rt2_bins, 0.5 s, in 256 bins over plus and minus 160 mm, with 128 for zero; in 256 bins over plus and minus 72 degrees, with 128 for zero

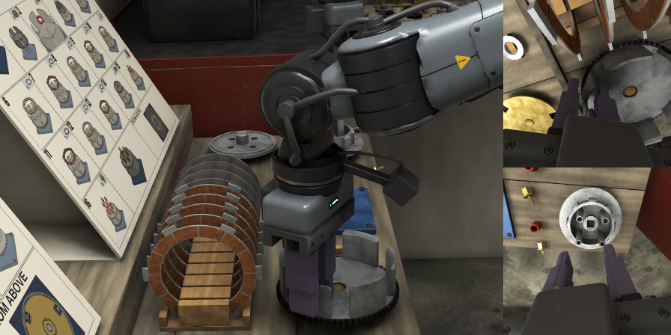R 410 -250 121, 0 0 -100, 26 -97 0, 40. L 463 213 44, 0 0 -100, -50 -86 0, 21. Base. Camera 472 873 468, 6 -92 -40, -100 -5 -5

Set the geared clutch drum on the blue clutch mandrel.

0 128 128 128 128 128 128 147 128 125 135 128 128 128 255 128 128 128
